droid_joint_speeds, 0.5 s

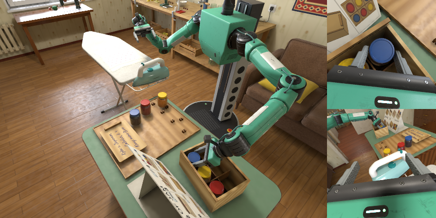R joints 40 29 -7 108 -75 87 -30, 557 -157 325, 4 96 -28, 99 -7 -10, 110. L joints 67 79 -81 65 -48 56 -71, 611 665 87, 52 -42 -75, -63 -77 -1, 61. Torso joints 585. Base. Camera 916 1042 803, -28 -69 -67, -93 38 -1

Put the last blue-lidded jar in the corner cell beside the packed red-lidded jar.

[0.00, 0.00, 0.00, 0.00, 0.00, 0.00, 0.00, 0.00, 0.05, 0.03, 0.02, 0.04, -0.06, 0.04, 0.07, 0.44, 0.000, 0.000, 0.000, 0.000]
